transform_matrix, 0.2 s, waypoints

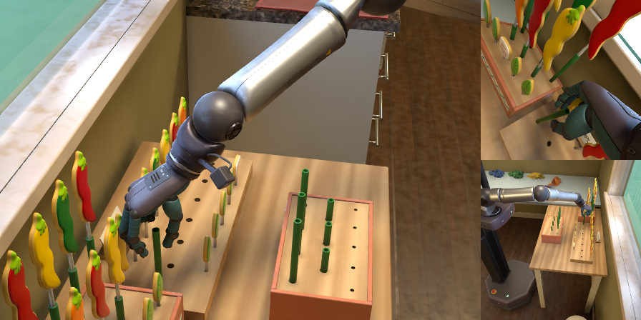R 653 446 143, 0 0 -100, 76 65 0, 25, tips 16 26 124, 24 67 126, 7 67 125, -10 41 66, -22 39 59. Base. Camera 250 1181 863, 28 -78 -56, -94 -34 2
matrix: -0.652 0.758 0.004 0.653 0.758 0.652 -0.004 0.446 -0.006 0.000 -1.000 0.143; gripper: 0.025; thumb: 0.016 0.026 0.124; index: 0.024 0.067 0.126; middle: 0.007 0.067 0.125; ring: -0.010 0.041 0.066; little: -0.022 0.039 0.059
base: 0.000 0.000 0.000

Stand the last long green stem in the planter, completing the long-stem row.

matrix: -0.651 0.759 0.005 0.653 0.759 0.651 -0.004 0.446 -0.006 0.001 -1.000 0.137; gripper: 0.026; index: 0.024 0.068 0.125; little: -0.021 0.039 0.059
